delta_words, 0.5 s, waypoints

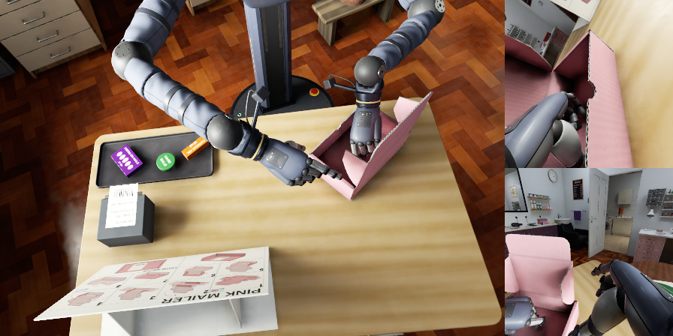R 69 755 384, 63 74 24, 60 -26 -76, 72, tips 15 -12 123, 15 106 123, 6 43 74, -10 40 66, -22 39 59. L 210 943 513, 24 97 -10, 32 2 95, 29, tips 15 -17 107, 16 -77 107, 7 -43 75, -10 -40 66, -22 -39 59. Camera 943, -9 89 44, 99 10 0

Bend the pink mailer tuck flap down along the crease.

R right 15 up 43 near 8 tipnear 6 ccw 1 close 30t500520502i500478502m500500500r500500500l500500500 L right 1 down 24 away 1 tipaway 1 open 7t505504502i499495502r500500500l500500500
